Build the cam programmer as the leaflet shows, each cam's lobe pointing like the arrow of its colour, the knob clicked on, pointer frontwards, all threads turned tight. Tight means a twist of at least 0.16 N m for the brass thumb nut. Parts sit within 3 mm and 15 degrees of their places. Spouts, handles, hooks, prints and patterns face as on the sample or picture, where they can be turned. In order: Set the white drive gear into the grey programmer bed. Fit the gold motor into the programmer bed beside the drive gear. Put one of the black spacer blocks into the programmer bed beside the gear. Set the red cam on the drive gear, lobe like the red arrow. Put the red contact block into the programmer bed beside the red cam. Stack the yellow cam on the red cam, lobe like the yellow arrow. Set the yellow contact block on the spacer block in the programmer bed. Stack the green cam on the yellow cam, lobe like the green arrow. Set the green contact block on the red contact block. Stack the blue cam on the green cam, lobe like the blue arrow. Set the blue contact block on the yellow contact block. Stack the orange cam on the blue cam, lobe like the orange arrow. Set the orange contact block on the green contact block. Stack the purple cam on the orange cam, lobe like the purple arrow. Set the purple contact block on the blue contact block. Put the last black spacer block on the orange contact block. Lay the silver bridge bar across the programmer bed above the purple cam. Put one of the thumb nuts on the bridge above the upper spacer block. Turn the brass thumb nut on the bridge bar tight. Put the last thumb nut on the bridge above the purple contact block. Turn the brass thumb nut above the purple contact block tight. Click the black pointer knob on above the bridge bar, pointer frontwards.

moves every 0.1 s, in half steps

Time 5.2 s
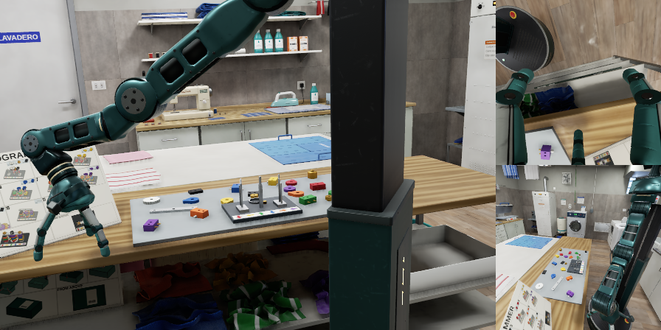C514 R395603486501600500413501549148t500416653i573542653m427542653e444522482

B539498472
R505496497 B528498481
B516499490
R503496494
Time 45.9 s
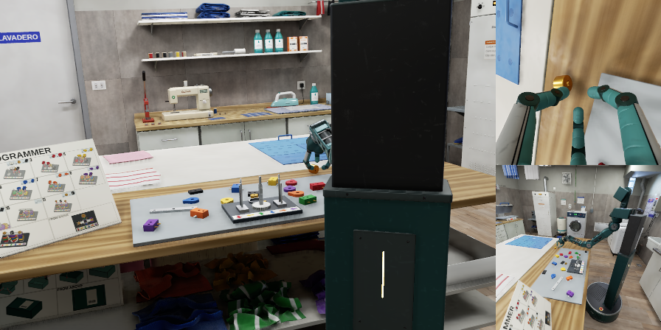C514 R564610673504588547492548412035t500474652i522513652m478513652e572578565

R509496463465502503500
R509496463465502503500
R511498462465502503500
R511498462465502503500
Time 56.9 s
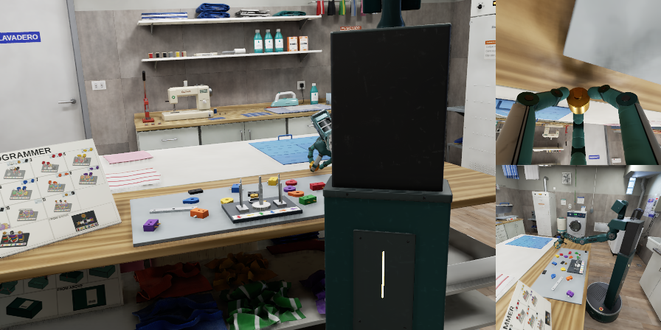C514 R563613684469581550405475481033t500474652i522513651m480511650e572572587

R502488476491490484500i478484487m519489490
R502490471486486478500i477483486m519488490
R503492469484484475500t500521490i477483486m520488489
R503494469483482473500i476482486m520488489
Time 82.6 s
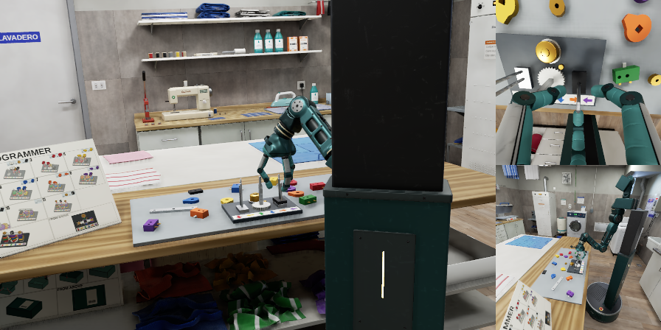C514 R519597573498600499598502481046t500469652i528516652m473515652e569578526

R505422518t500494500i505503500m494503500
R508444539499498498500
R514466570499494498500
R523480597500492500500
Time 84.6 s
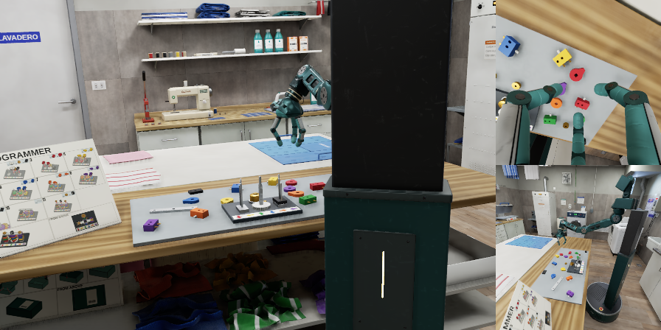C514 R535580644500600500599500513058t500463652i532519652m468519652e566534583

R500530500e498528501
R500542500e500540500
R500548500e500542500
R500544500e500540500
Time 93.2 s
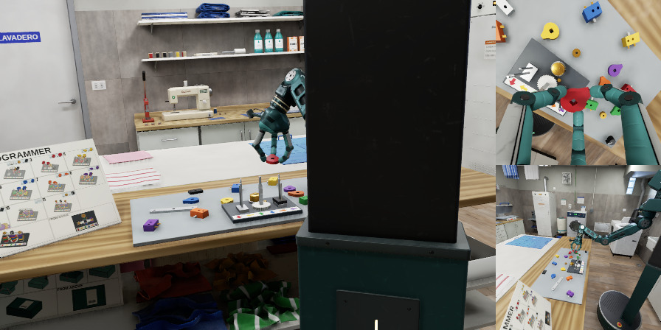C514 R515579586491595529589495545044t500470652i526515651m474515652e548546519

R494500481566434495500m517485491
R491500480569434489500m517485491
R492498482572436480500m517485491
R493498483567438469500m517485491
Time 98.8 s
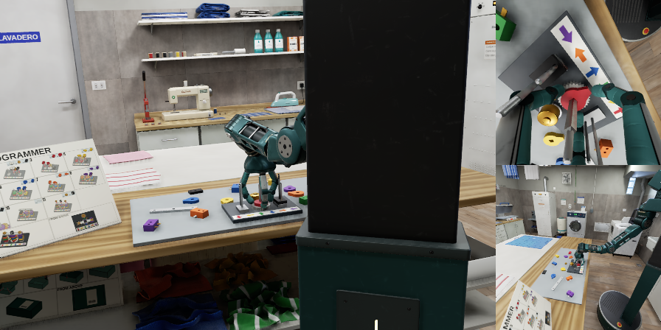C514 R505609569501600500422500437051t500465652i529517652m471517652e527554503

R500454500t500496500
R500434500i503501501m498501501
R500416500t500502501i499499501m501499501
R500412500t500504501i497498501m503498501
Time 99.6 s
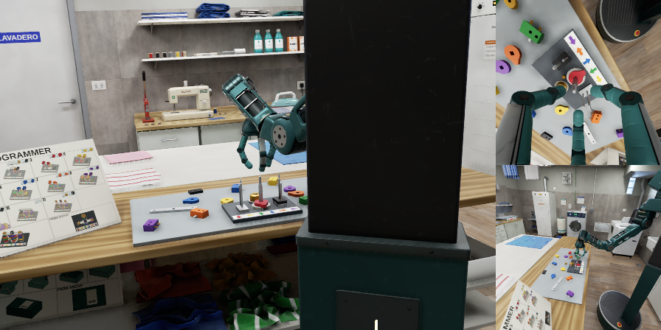C514 R505581569501600500422501437045t500469652i526515652m474515652e525549507

hold
Rt500499500
hold
hold
B504500507
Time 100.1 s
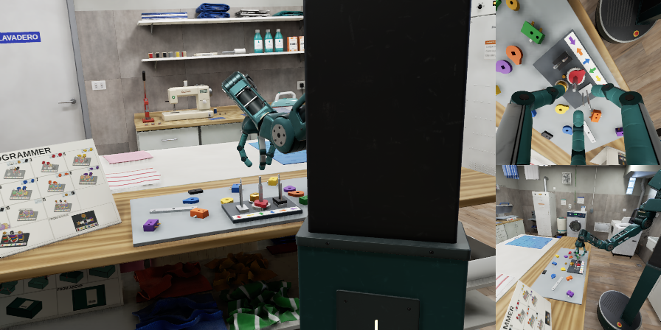C514 R504580569501600500422501437049t500467653i528516653m472516653e524548507

B511500519
B520501534
R498502505 B528501547
B535502557
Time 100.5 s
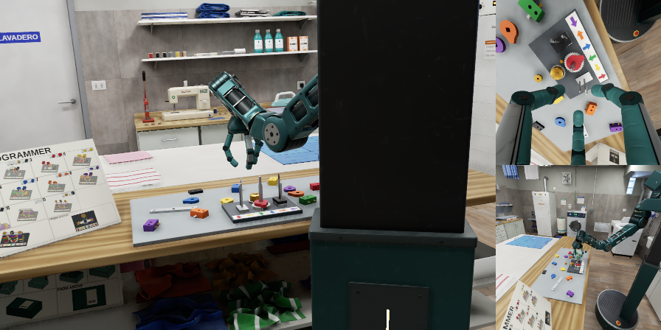C514 R492580571501600500430501428049t500467653i528516653m472516653e520548512

B539502565
B542503571
R499500498 B543503572
B542503570
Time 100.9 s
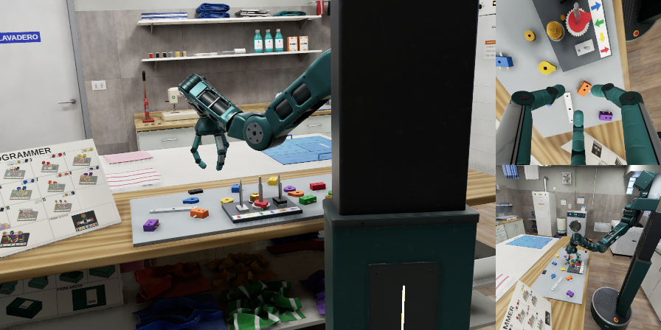C514 R467580572501600500447501415049t500467653i528516653m472516653e508548520

B540503565
B535502558
B529502548
B522501537
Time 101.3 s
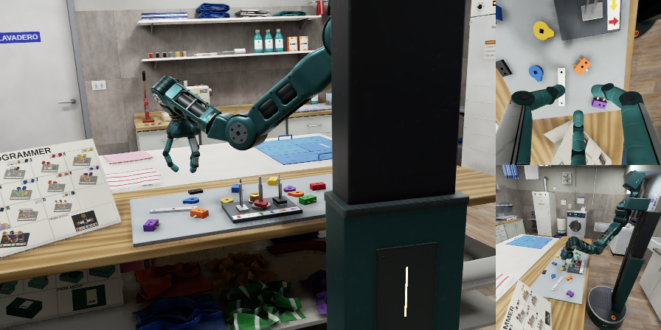C514 R448580570501600500463500407049t500467653i528516653m472516653e497548525

B514501522
R503498498 B506500508
R504498500
hold
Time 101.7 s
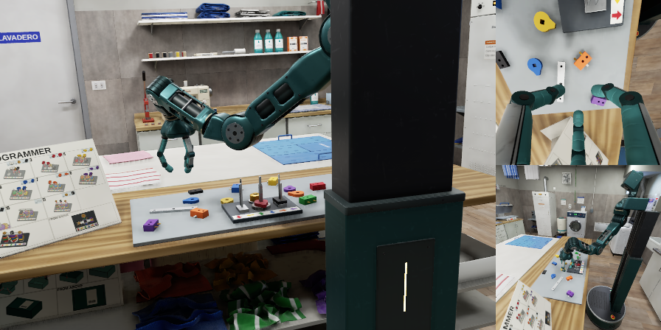C514 R446580570501600500465501406049t500467653i528516653m472516653e494548526

hold
hold
hold
hold
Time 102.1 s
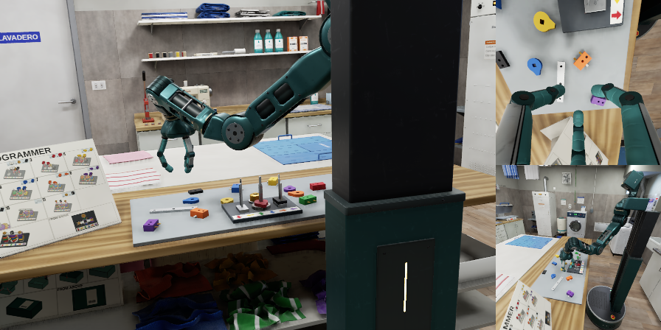C514 R446580570501600500465501406049t500467653i528516653m472516653e494548526

hold
hold
R511498503506510510500
R520498507512520521500
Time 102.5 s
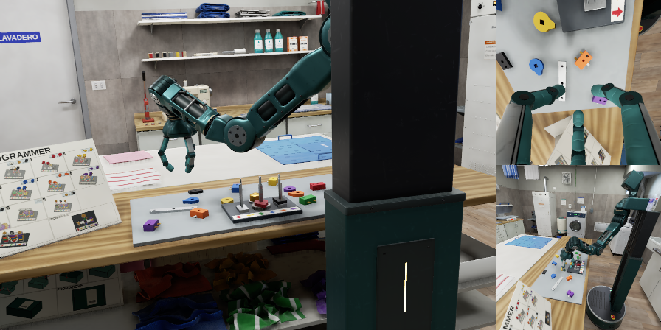C514 R447580570495600503460501408049t500467653i528516653m472516653e495550526

R537500513520534535500
R549498518525548548500
R560498521526558559500
R567498525523562565500
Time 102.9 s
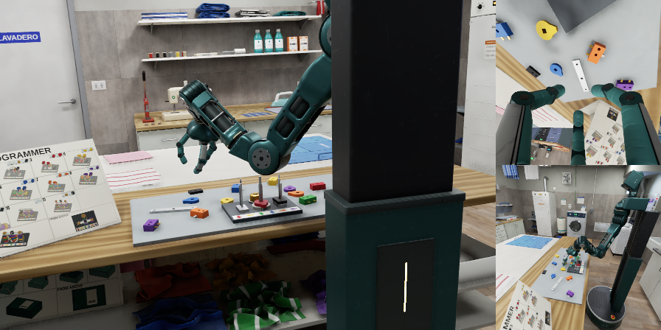C514 R457579575464589529429494430049t500467653i528516653m472516653e510564521

R570498527516564569500
R570498531509566569500
R575498536502568568500
R581498537493568568500
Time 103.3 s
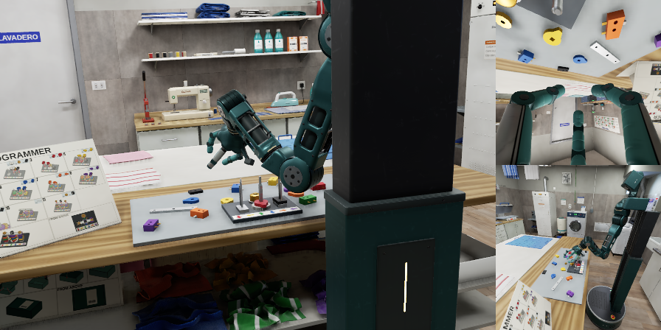C514 R473578583446562556416454469049t500467653i528516653m472516653e529575515

R583496538487566571500
R584496540485564571500
R587498541479564569500
R588498542473562570500
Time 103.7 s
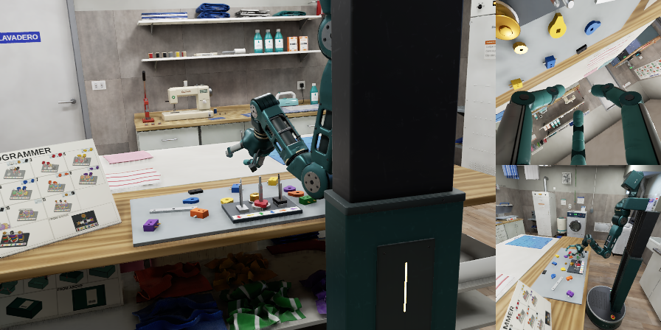C514 R492577593450543575449415515049t500467653i528516653m472516653e543579511

R589500544468560569500
R590504546466560565500
R587510545462562563500
R586516543459562562500
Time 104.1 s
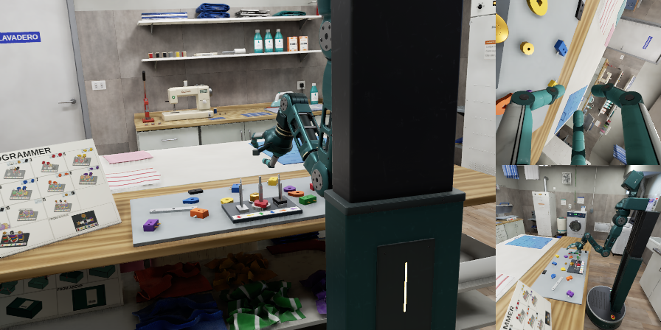C514 R512579603467544583509414550049t500467653i528516653m472516653e549579513

R584528542454562558500
R580538544450562554500
R577546544446564547500
R574550541443566541500
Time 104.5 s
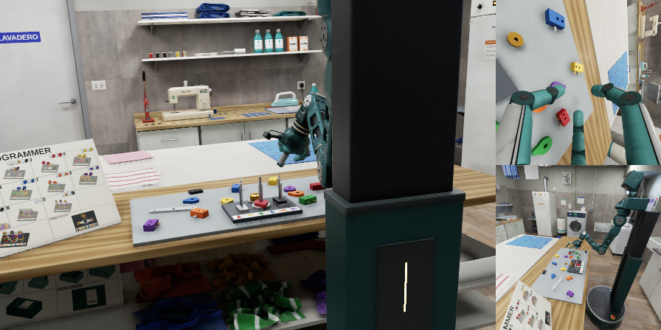C514 R531588612485567573564450558049t500467653i528516653m472516653e553577523

R570548539439566534500
R567544538436566529500
R562542536434566521500
R559542536434564517500
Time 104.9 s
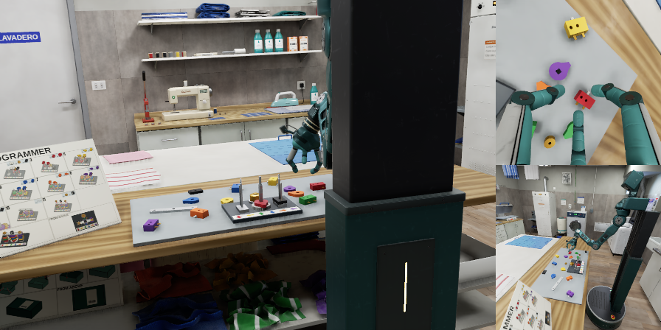C514 R545599620498593537594490531049t500467653i528516653m472516653e558569540

R552538531440558511500
R543536524448548506500
R527528515463532503500
R513520507478518501500
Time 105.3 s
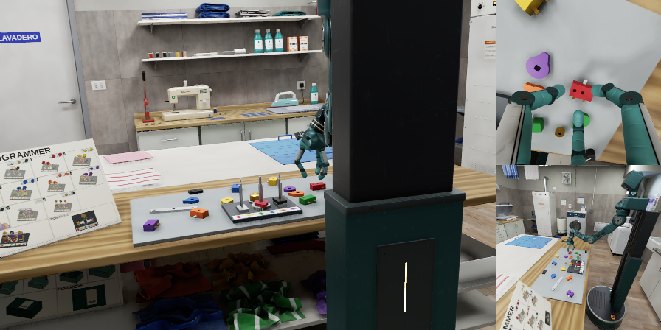C514 R553606623500600503600500502049t500467653i528516653m472516653e562557556

R505512502490508499500
hold
hold
hold
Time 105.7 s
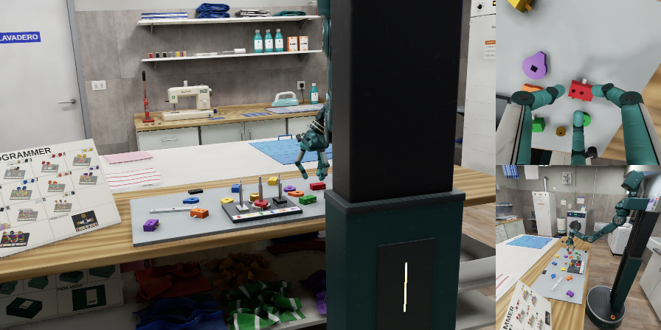C514 R554607623500600500600500500049t500467653i528516653m472516653e563555558

R501516502
R501530502
R500530500
R500526500t500503500i497498500m503499500
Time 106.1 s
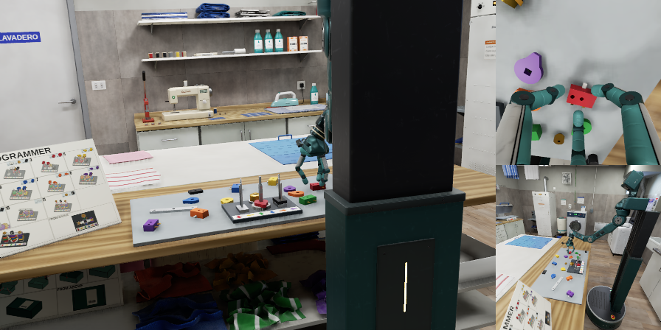C514 R554612624500600500600500500049t500467653i528516653m472516653e563555558

R500520500t500505500i495497500m504497500
R500512500t500505500
R500506500t500505500i495497500m504497500
R500504500t500503499i496497499m504498499
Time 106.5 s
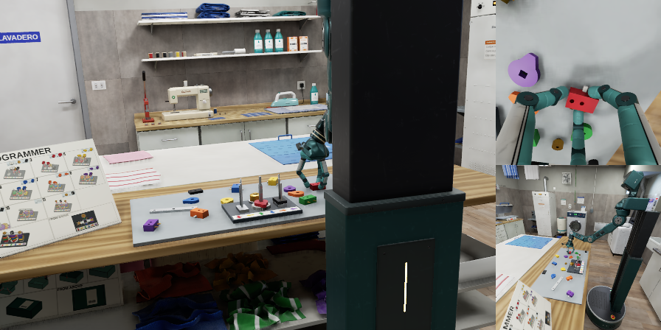C514 R554615624500600500600500500037t500473653i523513653m476514653e563555558

Rt500512495i485491493m515491493
Rt500503499i496498499m503498499
Rt500507498i490494496m510495496
Rt500512496i483490492m517490492
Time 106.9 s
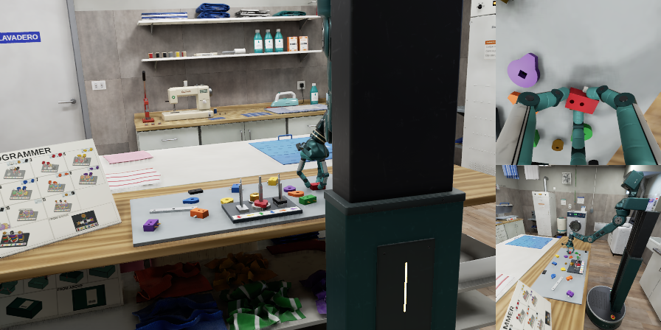C514 R554615624500600500600500500032t500476652i520512652m478513652e563555558

R500498500t500515494i480489490m520489490
R500488500505500502500t500513495i482490491m518490492
R499476498512496500500t500511496i484491492m515491493
R492464491520484498500t500509496i486492493m513492494
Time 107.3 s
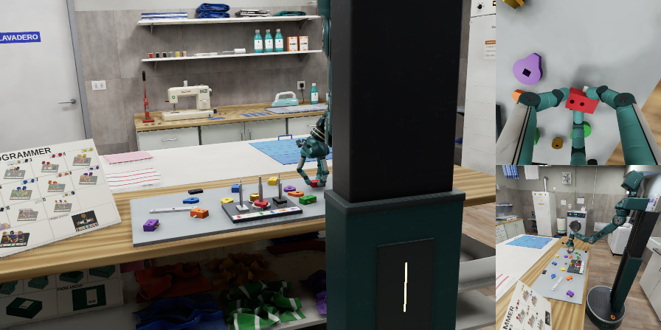C514 R554611624500600507600500503031t500477652i520512652m479512652e563557556

R483454482530468497500t500508497i487493494m512493495
R475456473545450491500t500507497i488494494m511494495
R467462466556438485500i489494495
R463468463562434479500i489494495
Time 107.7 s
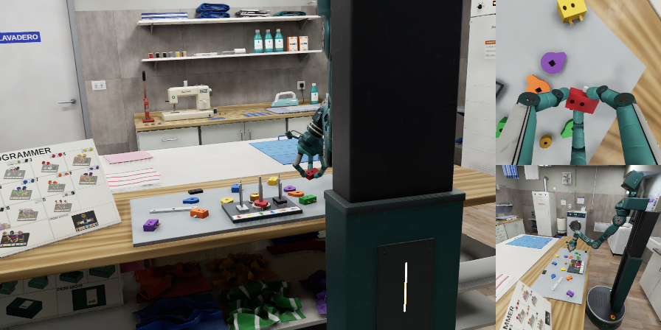C514 R548602618498591542591484538032t500476651i520512652m479512652e559568542

R466470464562434472500i489494495m511494495
R463468463560432464500
R461466463556432457500i488494495
R455466461549434449500
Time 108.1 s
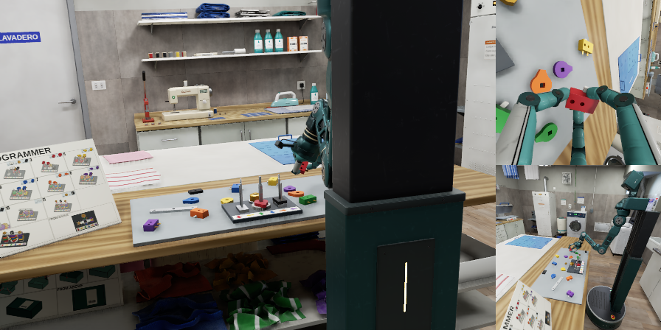C514 R539594611490565575553440560032t500476651i520512652m479512652e555577522

R455464461546436442500
R455462461540438436500
R454460459538440433500
R454460459533442429500
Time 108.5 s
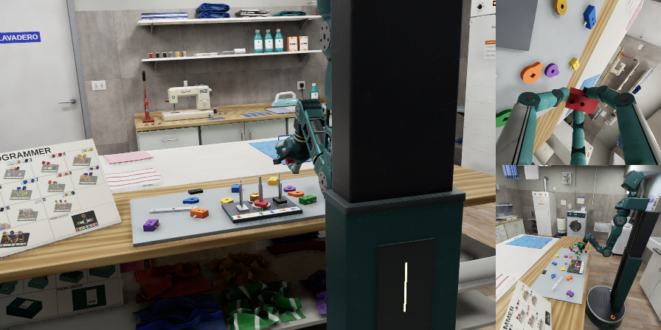C514 R529585602479548585488412546032t500476651i520512652m479512652e552580509

R454464459528444427500
R452472460522442425500
R453482462517442424500
R454492464508442424500
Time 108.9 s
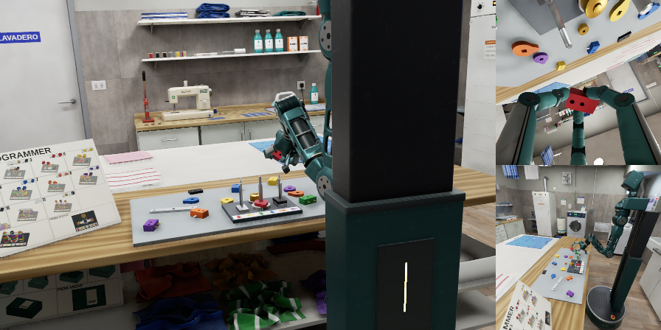C514 R518580593468550581428432513032t500476651i520512652m479512652e551580504

R457496464501440424500
R457498464495436425500
R456498467489434428500
R458500471484432431500
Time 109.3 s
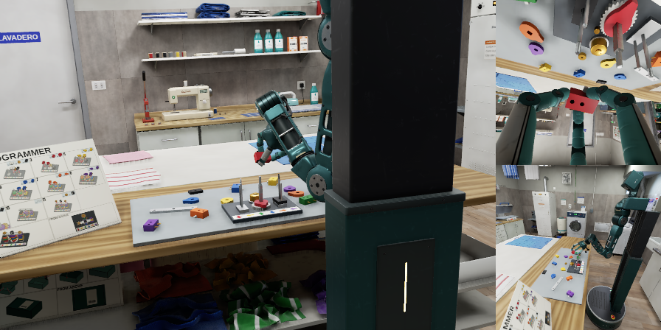C514 R508580585467572561406480472032t500476651i520512652m479512652e545580508

R460500470482430435500
R460500470480426440500
R460500470478424444500i488494494m512495495
R461500471475420447500i488494494m512495495
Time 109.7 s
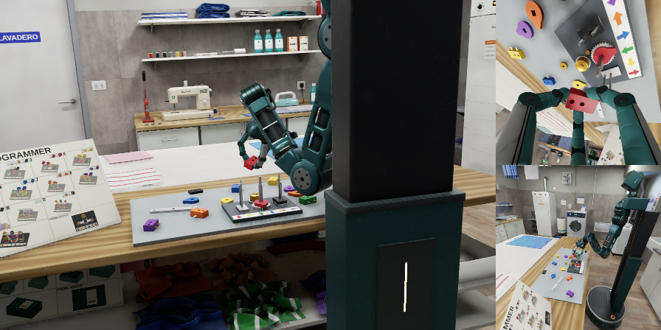C514 R500580577478592532434510425032t500476651i520512652m479512652e536577514

R459500472474418455500i488494494m512495495
R462502473474420462500i488494495m512495495
R465504474477426467500i487494495m512495495
R474504478483440478500i487494494m513494494
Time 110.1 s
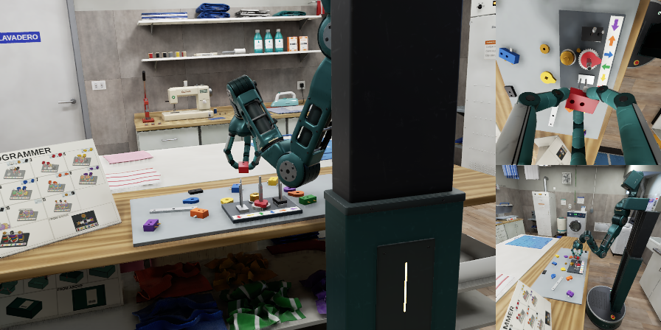C514 R492581571495600506489505401032t500476651i520512652m479512652e528573520

R481506483489456488500i487494494m513495494
R488510491493472495500i487494494m512495495
R494512494495484496500i487494494m512495495
R499512498i487494494m513495495
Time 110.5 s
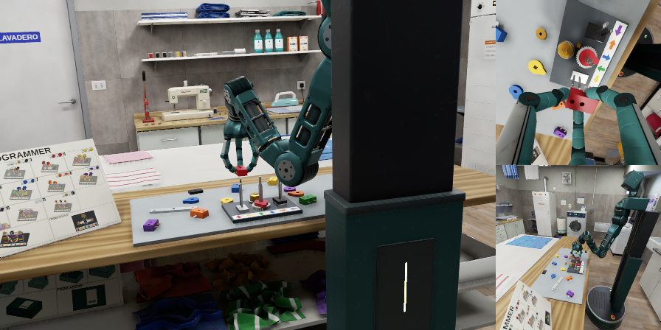C514 R490583569500600500508500400032t500476651i520512652m479512652e527573521

R500508500i487494494m513495495
R500504500i487494494m513495495
Ri487494494m513495495
Ri487494494m513495495
Ri487494494m513495495
Ri487494494m513495495
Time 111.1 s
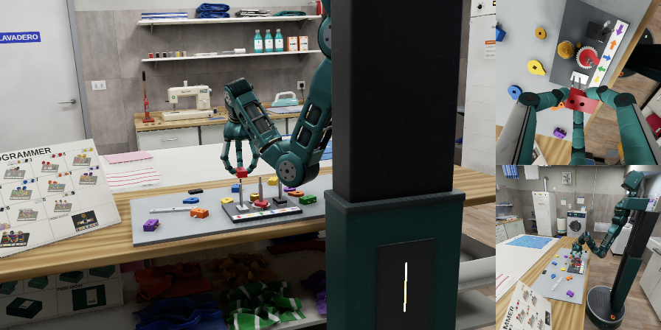C514 R490584569500600500508500400032t500476651i520512652m479512652e527573520

R499504503496500497500i487494494m513495495
R497508504494500497500i487494494m513495495
R497512504i487495494m513495495
R499514503i487495494m513495495
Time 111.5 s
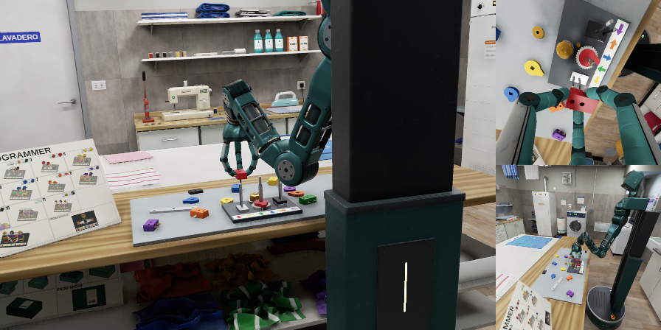C514 R490586569501600497508497400032t500476651i520512652m479512652e527573521

R502518499i487495494m513495495
R502518499500500500500i487495494m513495494
R500518500i487495494m513495494
R500520500i487495494m513495494
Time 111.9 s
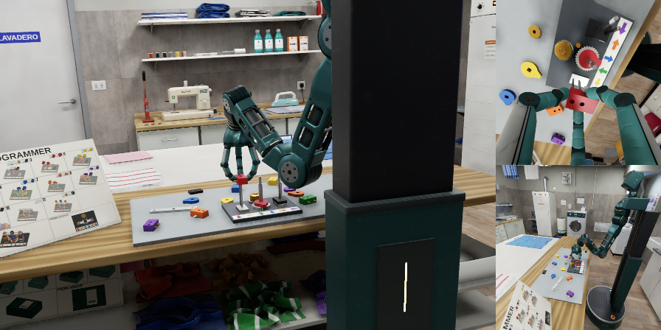C514 R490590569501600497508497400032t500476651i520512652m479512652e529574520

R500520500i486494494m513495495
R500520500t500508497i486494494m514495495
R500532500i485494493m514495494
R499546498i485494493m514495494
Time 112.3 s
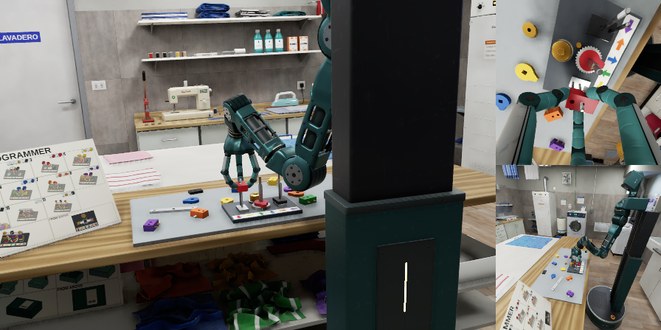C514 R490597569502600497508497400031t500476651i520512652m479512652e531575517

R500556500i486494494m514495494
R500560500i486494494m514495494
R500548500i486495494m514495495
R500532500i486495494m514495495
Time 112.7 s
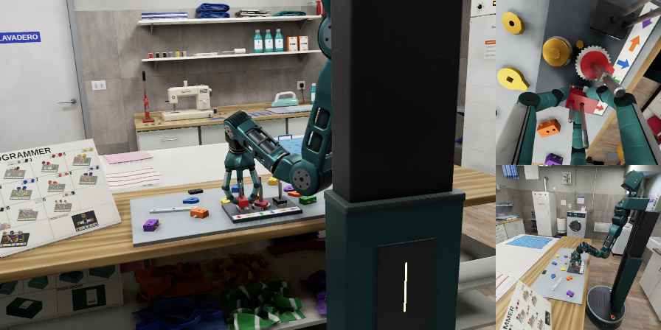C514 R490608569501600497508497400032t500476651i520512652m479512652e536577514

R500516500i486495494m514495495
Ri486495494m514495494
Rt500507497i486495494m513496494
Ri487495495m513496495
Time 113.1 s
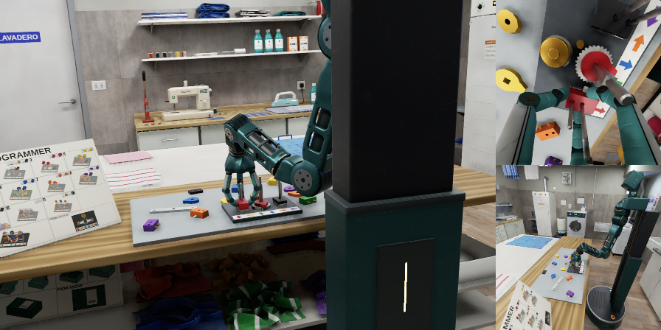C514 R490609569501600497508497400032t500476651i520512652m479512652e536577513

Rt500505498i490496496m510497496
Rt500502500i497499499m503499499
Rt500499500i501500500m499500500
Rt500499500i501501500
R500498500t500498500i502501500m499501500
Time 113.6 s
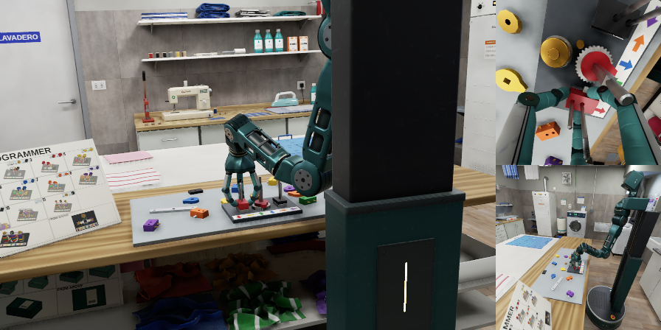C514 R490609569501600497508497400035t500475652i522513652m477513652e536577513

R500490500t500498500i502501500m498501500
R500480500t500495500i506503500m495503500
R500462500t500495500
R500444500t500495500
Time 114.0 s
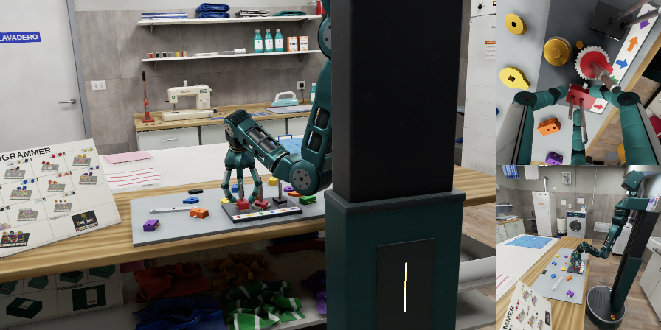C514 R490605569501600497508497400044t500470652i526515652m473515652e535577514

R500428500
R500420500
R500430500502506503500
R499448503508516509500t500497500i503502500m497502500
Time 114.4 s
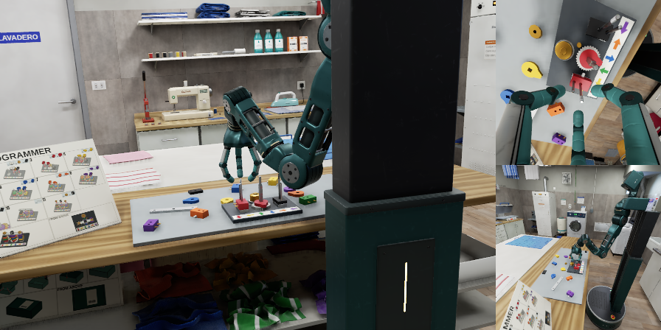C514 R490589569500600498506498400048t500468652i528516652m472516652e529574520

R498464508514538517500
R497474511518558524500
R494484515520572535500
R494490517520578544500
